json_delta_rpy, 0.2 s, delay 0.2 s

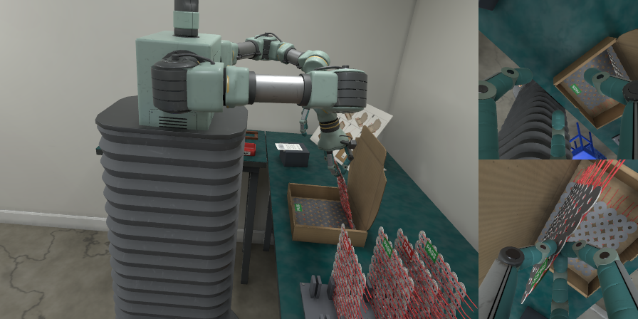R 510 97 186, 34 -1 -94, -94 2 -34, 5, tips 0 -11 147, 8 8 145, -7 8 146. L 442 310 250, 7 0 -100, 98 -18 7, 69, tips 0 43 147, 37 -21 147, -37 -21 147. Base. Camera 196 -945 661, -1 91 -41, 100 4 7

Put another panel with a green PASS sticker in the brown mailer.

{"right": {"position": {"x": -10.4, "y": 0.2, "z": -7.8}, "grip": 0.35, "thumb": {"thumb_x": 0.0, "thumb_y": -17.3, "thumb_z": 0.5}, "index": {"index_x": 17.5, "index_y": 8.1, "index_z": 1.6}, "middle": {"middle_x": -16.4, "middle_y": 7.1, "middle_z": 1.0}}}
